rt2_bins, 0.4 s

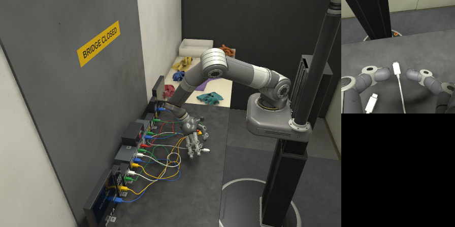R 373 110 62, -63 10 -77, 17 98 -2, 28, tips 0 -27 158, 30 125 157, 0 25 161, -30 119 162. Camera 225 1206 1047, 24 -78 -58, -96 -27 -3

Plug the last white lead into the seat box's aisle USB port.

0 127 128 110 153 148 171 208 128 128 128 128 128 128 128 128 128 128 128 128
